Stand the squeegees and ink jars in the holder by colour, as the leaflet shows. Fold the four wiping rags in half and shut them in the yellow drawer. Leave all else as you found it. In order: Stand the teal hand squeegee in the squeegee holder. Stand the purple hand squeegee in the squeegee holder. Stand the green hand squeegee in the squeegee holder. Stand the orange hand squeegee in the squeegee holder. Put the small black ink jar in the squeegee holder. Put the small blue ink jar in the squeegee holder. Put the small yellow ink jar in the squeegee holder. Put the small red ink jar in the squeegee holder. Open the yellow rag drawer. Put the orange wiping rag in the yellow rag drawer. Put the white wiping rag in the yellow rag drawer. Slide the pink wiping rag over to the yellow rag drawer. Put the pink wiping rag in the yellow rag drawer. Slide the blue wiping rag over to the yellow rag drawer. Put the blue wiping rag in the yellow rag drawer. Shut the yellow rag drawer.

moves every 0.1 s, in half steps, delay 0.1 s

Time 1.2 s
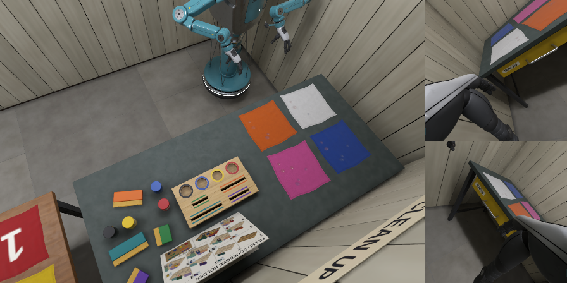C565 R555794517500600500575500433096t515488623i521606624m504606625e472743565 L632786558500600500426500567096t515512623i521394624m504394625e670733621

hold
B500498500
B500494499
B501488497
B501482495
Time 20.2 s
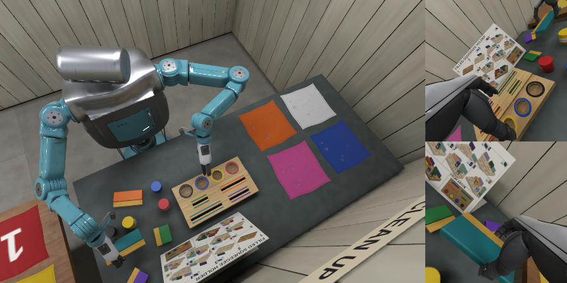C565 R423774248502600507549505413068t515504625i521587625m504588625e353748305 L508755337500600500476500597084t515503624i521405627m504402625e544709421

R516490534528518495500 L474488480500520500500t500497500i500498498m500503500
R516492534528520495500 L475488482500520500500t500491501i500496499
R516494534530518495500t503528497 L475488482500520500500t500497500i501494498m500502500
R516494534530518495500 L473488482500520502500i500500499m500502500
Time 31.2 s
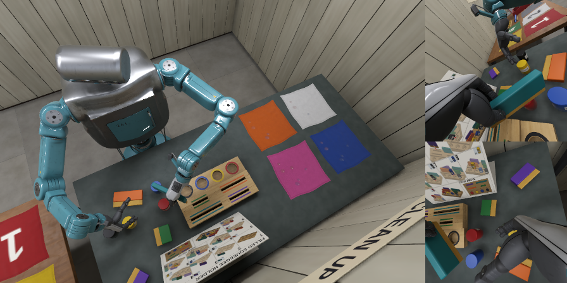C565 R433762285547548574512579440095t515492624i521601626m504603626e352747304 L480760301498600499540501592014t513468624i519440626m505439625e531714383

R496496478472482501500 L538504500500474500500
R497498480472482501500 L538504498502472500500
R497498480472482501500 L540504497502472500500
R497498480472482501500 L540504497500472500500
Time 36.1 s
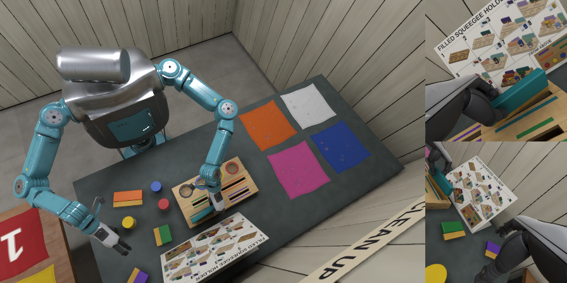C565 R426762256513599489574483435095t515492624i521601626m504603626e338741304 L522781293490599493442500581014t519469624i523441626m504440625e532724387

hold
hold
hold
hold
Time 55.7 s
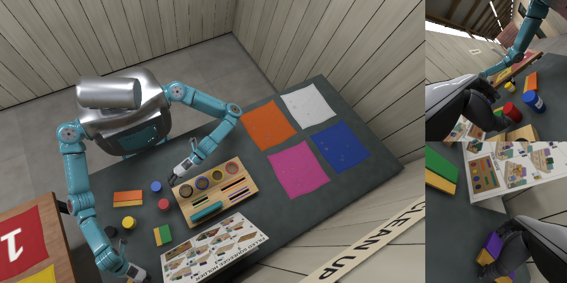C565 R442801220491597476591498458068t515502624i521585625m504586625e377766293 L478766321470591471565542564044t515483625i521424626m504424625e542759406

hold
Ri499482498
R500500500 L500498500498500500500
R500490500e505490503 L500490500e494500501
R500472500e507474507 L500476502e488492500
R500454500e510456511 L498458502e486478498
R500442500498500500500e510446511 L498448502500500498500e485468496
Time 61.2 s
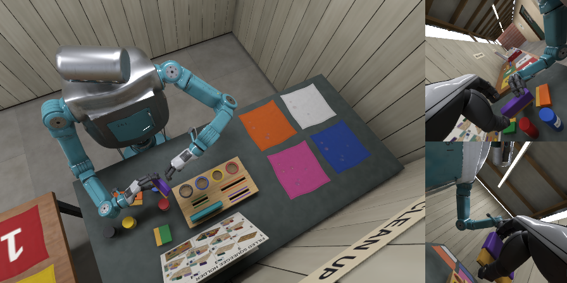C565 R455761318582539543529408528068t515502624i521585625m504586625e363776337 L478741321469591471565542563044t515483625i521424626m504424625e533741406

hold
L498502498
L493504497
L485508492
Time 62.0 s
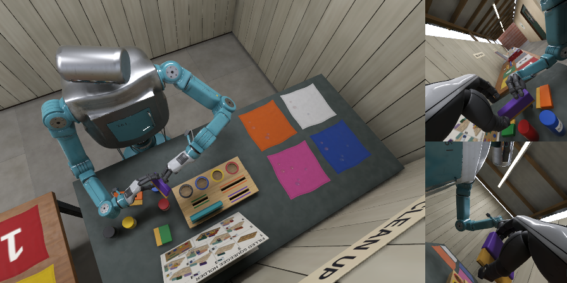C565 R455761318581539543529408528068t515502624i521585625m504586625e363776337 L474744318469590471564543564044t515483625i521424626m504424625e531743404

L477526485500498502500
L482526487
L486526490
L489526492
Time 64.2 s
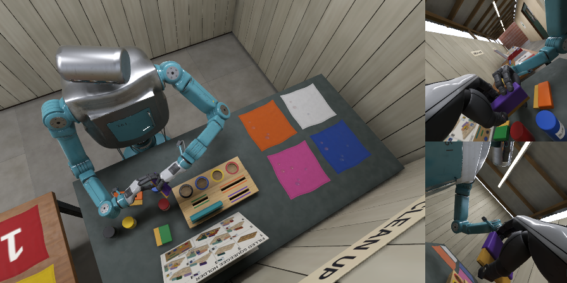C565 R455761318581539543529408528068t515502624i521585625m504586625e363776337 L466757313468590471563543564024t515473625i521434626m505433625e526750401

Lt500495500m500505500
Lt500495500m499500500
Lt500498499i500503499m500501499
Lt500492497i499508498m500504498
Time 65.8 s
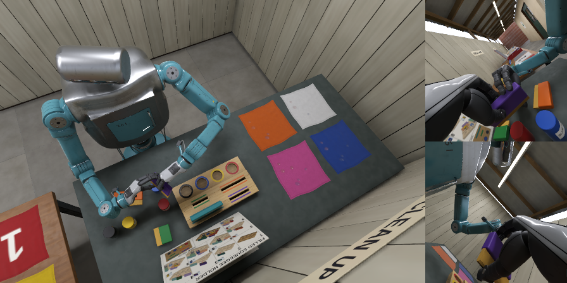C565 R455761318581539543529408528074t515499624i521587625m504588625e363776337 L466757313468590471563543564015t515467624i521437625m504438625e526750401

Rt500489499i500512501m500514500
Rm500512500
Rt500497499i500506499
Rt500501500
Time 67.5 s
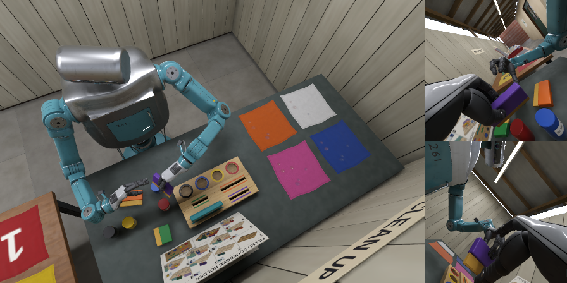C565 R443756308582543537537410523096t515490623i521599626m504603626e354775335 L468757313470591471561542567015t515467624i521437625m504438625e526750401

R506502475509524519500 L551504504508478499500
R506504475509524519500 L559504502510474498500
R508506474509526519500 L563504504510472498500
R508506474509526521500 L563504504510472496500
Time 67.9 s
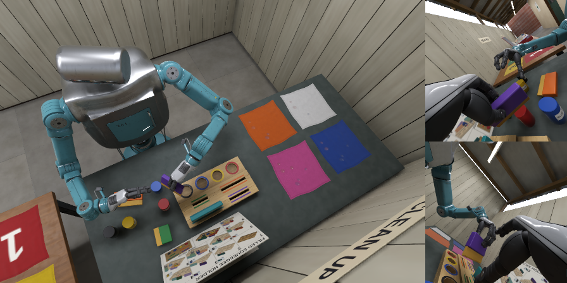C565 R444757303581552525552415508096t515490623i521599626m504603626e350774335 L479758313475593472549537579015t515467624i521437625m504438625e529748406

R506504475508526521500 L565504503512472496500
R506504473507526519500 L565506503512472498500
R508504474509526519500 L565504503510472498500
R508504474509526519500 L565504503510472498500
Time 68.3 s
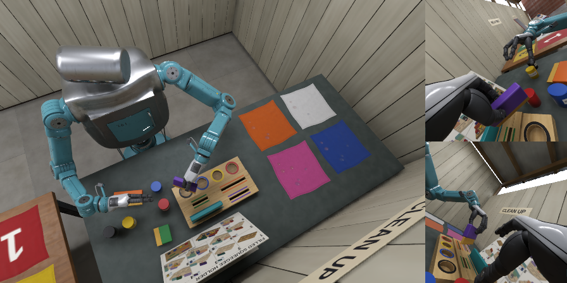C565 R446759296576563514564424492096t515490623i521599626m504603626e345772334 L494759314482595475532529590015t515467624i521437625m504438625e532745411

R508504474509526519500 L565504503510472498500
R508506472509524519500 L565506501512474496500
R510504474509524519500 L565504501512474496500
R508504474509526521500 L563504502510472498500
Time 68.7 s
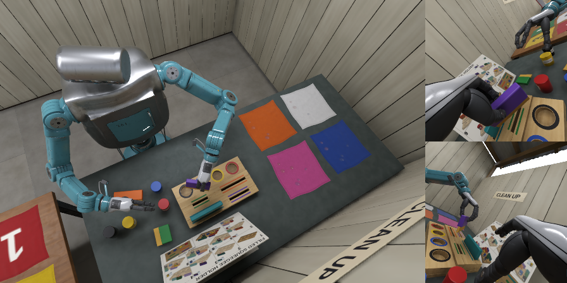C565 R447760290569573505571434475096t515490623i521599626m504603626e343770330 L508760315489597480514521597015t515467624i521437625m504438625e534743414

R508504474509526521500 L563504504510472498500
R510506472509526519500 L565504503512472496500
R510506472509526519500 L565504503512472496500
R512508474508526521500 L565504501510472498500
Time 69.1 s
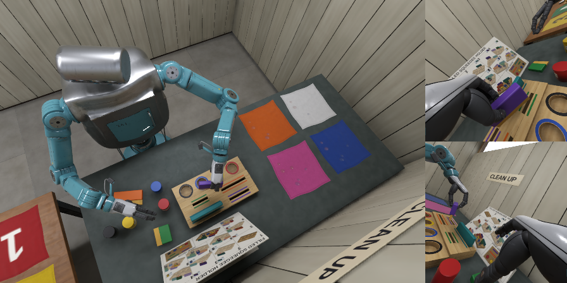C565 R449761284558582498573447456096t515490623i521599626m504603626e348769328 L522761316494599486493514599015t515467624i521437625m504438625e536740414

R514512475508526521500 L565504501510472498500
R518518475509526519500 L565506503510472496500
R520524476509526519500 L565506501510472496500
R523526478509526521500 L565504501510474498500
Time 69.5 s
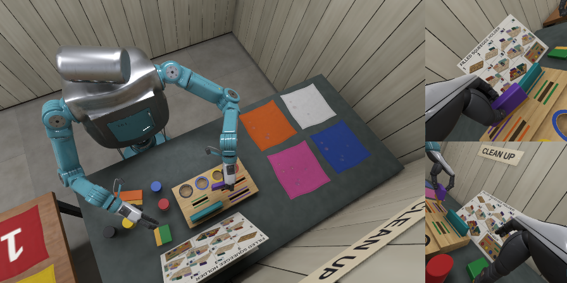C565 R451765278545589494570461439096t515490623i521599626m504603626e358770325 L536762317497600492473507596015t515467624i521437625m504438625e536738413

R525526478508526521500 L561508500510476498500
R524528476507524519500 L557510499510478496500
R525528478509524519500 L544518497508482497500
R525528478509526521500e550480484 L535522492504488497500
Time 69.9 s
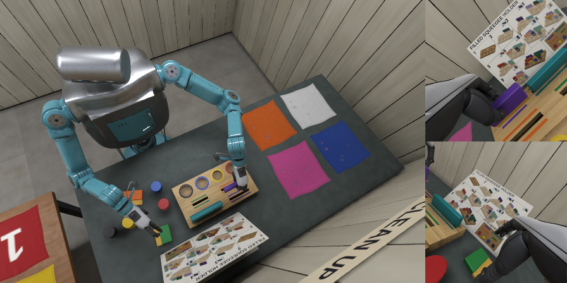C565 R456771273530595493561475425096t515490623i521599626m504603626e369768323 L549764317499600499457500590015t515467624i521437625m504438625e536737410

R527528477508526521500e542470475 L527530490502494500500
R524528476507526519500e540466471 L518534489500498500500
R525528478509524519500e542464473 L514538488
R523526478509524519500e544460473 L514536488
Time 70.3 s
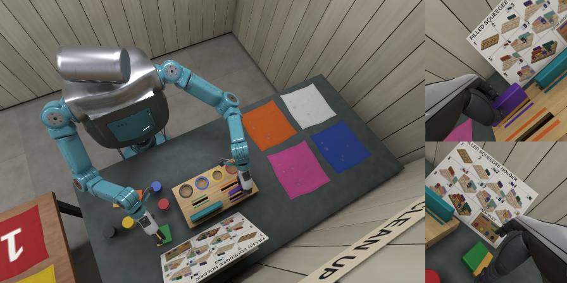C565 R461777269514599495548489413096t515490623i521599626m504603626e379763319 L554771315500600501453499588015t515467624i521437625m504438625e535738407

R521522480507522517500e541460477 L512530488
R517520483506518513500e539468488 L509524490
R512514488504512510500 L507516495
R507508493501508506500 L504510497
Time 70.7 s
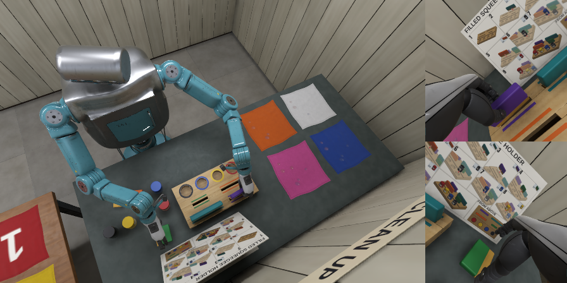C565 R465782265502600500535499406096t515490623i521599626m504603626e389755314 L557778313500600501453499588015t515467624i521437625m504438625e534740405

L502504498
hold
R500500500500500500500
hold
R500500500
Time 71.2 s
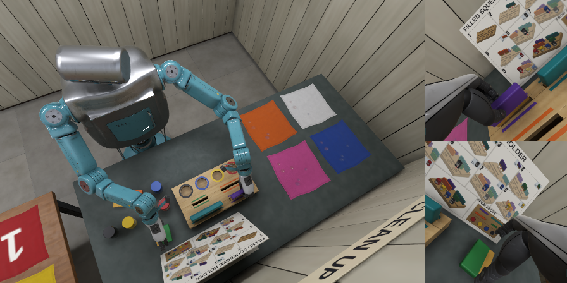C565 R465783264500600500533500406096t515490623i521599626m504603626e391753314 L557779312500600501453499588015t515467624i521437625m504438625e533740404

L500500500500500502500
L500502498501502504500
L502502498499504504500
L502502498499504504500
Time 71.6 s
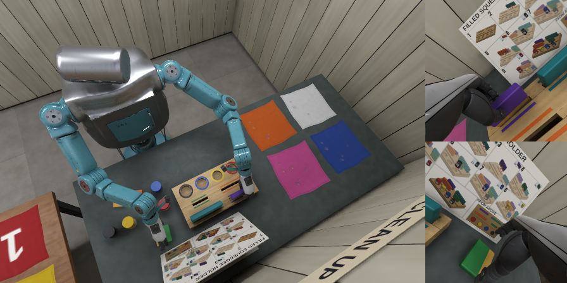C565 R465783264500600500533500406096t515490623i521599626m504603626e391753314 L557779312498600501454498589015t515467624i521437625m504438625e533740404

L502502498499504506500
L501502496499504504500
L502504498
L502506500500502502500
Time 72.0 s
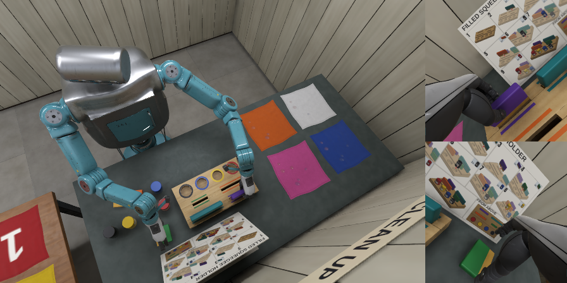C565 R465783264500600500533500406096t515490623i521599626m504603626e391753314 L558780311495600500457498590015t515467624i521437625m504438625e533740403

L500508502
L500506500500500500500
L500508500
L500508500
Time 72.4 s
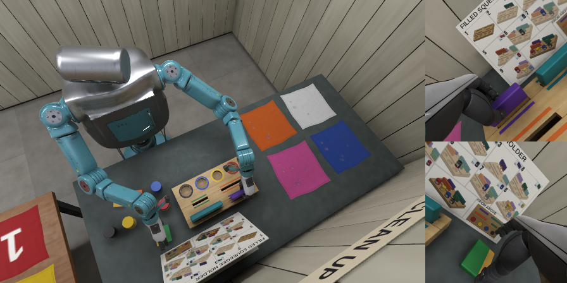C565 R465783264500600500533500406096t515490623i521599626m504603626e391753314 L558781312494600500457497590015t515467624i521437625m504438625e533740403

L500508500
L500506500
L500508500t500482494i500511497
L500508500
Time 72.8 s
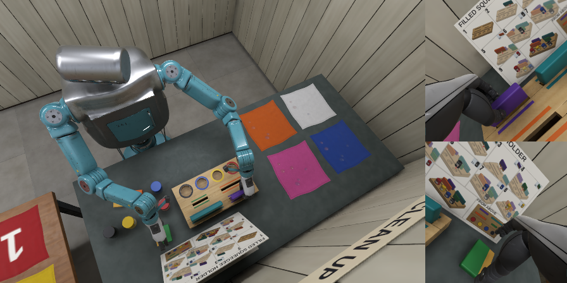C565 R465783264500600500533500406096t515490623i521599626m504603626e391753314 L558783312495600500457497590015t515467624i521437625m504438625e532741403

L500508500
L500506500
L500508500
L500508500
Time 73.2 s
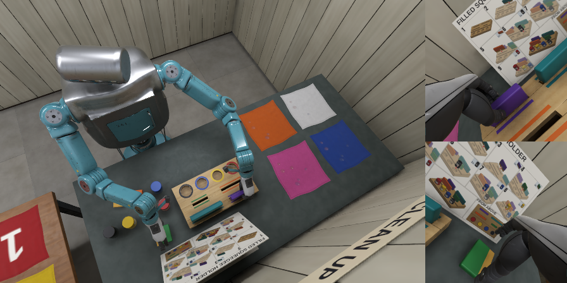C565 R465783264500600500533500406096t515490623i521599626m504603626e391753314 L558785312495600500457497590015t515467624i521437626m504438625e532741403

L500508500
L500506500
L500508500
L500512500
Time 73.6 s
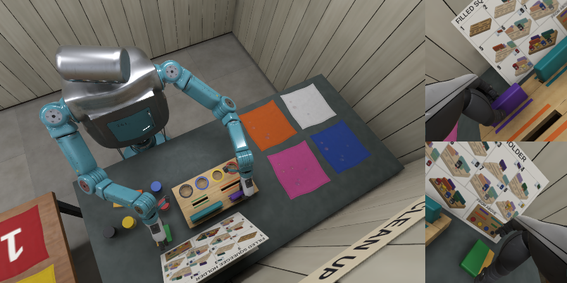C565 R465782264500600500533500406096t515490623i521599626m504603626e391753314 L558786312495600500457498590015t515467624i521438626m504438625e532742403

L500500500
L500500500
hold
hold
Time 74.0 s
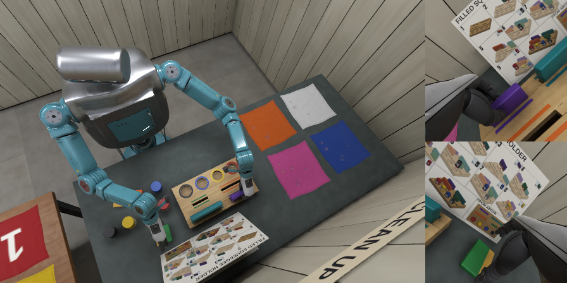C565 R465783264500600500533500406096t515490623i521600626m504603626e391753314 L558786312494600500457497590015t514467624i521438626m504438625e532742403

hold
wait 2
L500502500
L498502500
L498502502t502482494m501506498
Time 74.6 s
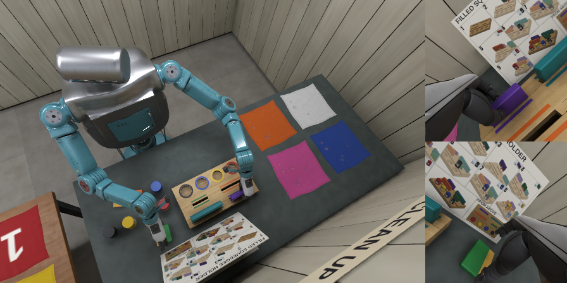C565 R465783264500600500533500406096t515490623i521600626m504603626e391753314 L558786312495600500457497590015t514467624i521438626m504438625e532742403

hold
L498504502
L498506500
L500508500
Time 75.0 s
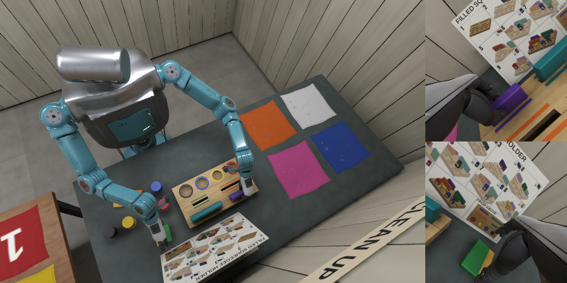C565 R465783264500600500533500406096t515490623i521600626m504603626e391753314 L557786312495600500457498590015t515467624i521438626m505438625e532742404

hold
L500500500500500500500
hold
hold
hold
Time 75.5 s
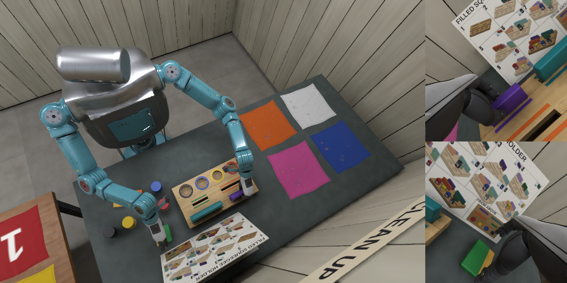C565 R465783264500600500533500406096t515490623i521600626m504603626e391753314 L558786312495600500457498590015t515467624i521438626m505438625e532742404

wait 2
Lt502486495i499508497m500504498
Lt501495499i500503499m500502500
Lt500501500i500499500m500499500
Lt500501500i500499500m500499500
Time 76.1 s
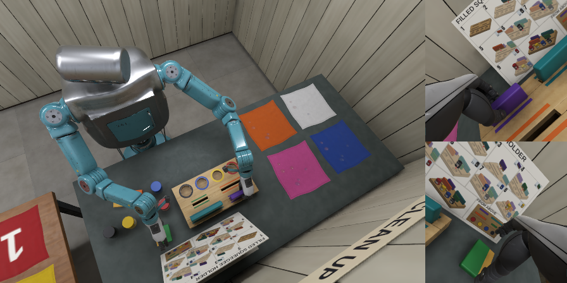C565 R465783264500600500533500406096t515490623i521600626m504603626e391753314 L558786312495600500457498590016t515468624i521437625m505437625e532742404

Lt500502500i500498500m500498500
Lt500502500i500497500m500497500
Lt500506500i500495500m500494500
L500500500t500511500i500490500m500489500
Lt500511500i500490500
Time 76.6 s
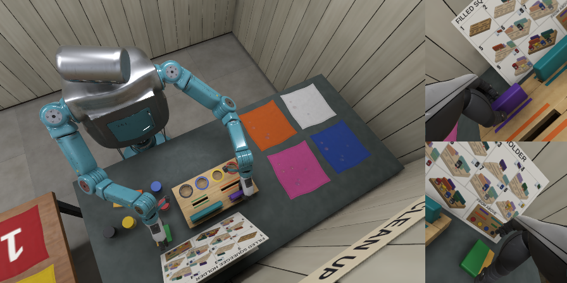C565 R465783264500600500533500406096t515490623i521600626m504603626e391753314 L558786312495600500457498590023t515472625i521434626m505434625e532742404

hold
hold
hold
hold
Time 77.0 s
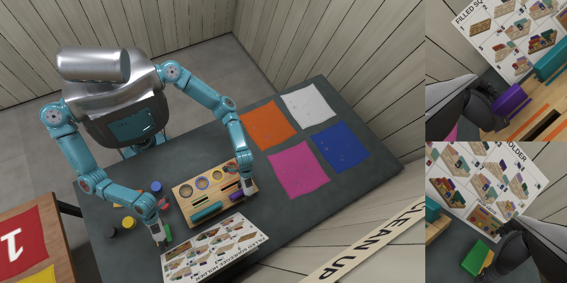C565 R465783264500600500533500406096t515490623i521601626m504603626e391753314 L557786312495600500457498590043t515482624i521424626m505424625e532742404

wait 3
R500502500 L500494500
R500506500 L500486500
R500510500 L500470500
R500512500 L500458500
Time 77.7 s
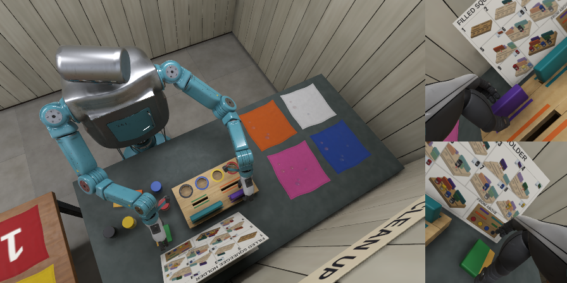C565 R465783264500600500533500406096t515490623i521601626m504603626e391753314 L557784312495600500457498590044t515482624i521424626m505424625e532742404

R500516498 L494450503500504500500
R502520498 L485448505500508500500
R502526498500498500500 L470450503496514501500
R500528500 L456458503494522501500
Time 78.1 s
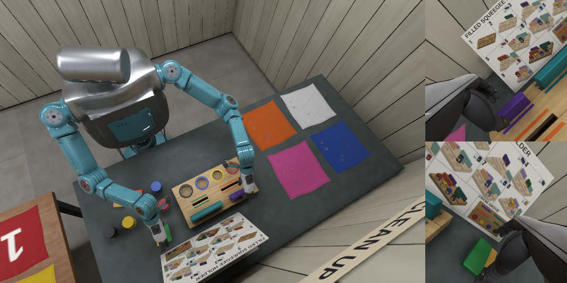C565 R465787264500600500533500406096t515490623i521601626m504603626e391754315 L555773312495600499461499592044t515482624i521424626m505424625e534739405

R500528500 L446466507492528501500
R500526498 L438470508490530502500
R500522500 L434472507490532502500
R500520500 L434472507490532502500
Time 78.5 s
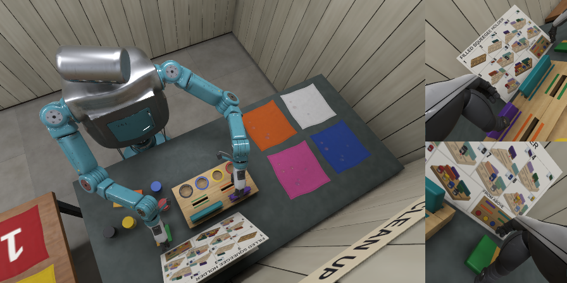C565 R465793263500600500534500406096t515490623i521601626m504603626e391756316 L543766314494600494480505598044t515482624i521424626m505424625e535738409

R500518500 L434470507490532504500
R500514500 L434472507490534504500
R502512500 L434472507492534501500
R500512500 L436472506492532501500
